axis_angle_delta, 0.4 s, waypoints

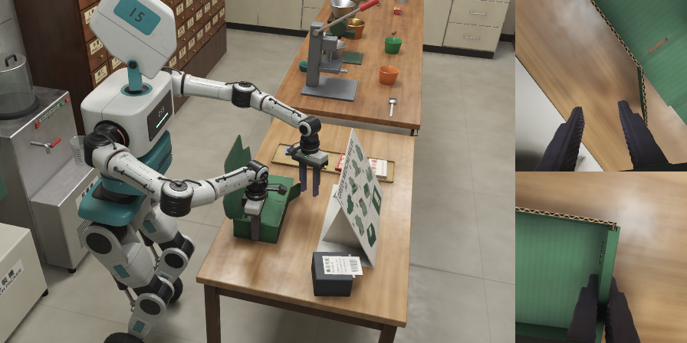R 504 -117 825, 2 0 -100, 0 -100 0, 9. L 646 128 862, 9 -7 -99, -87 48 -11, 44. Base. Camera 795 -1432 2033, -18 80 -58, 97 23 2

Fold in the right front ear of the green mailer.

right position: -0.2 0.0 -0.8; rotation: 0.22 0.96 -0.15 0.9; gripper: 0.0
left position: -4.7 2.1 -4.1; rotation: -0.17 0.68 0.71 14.0
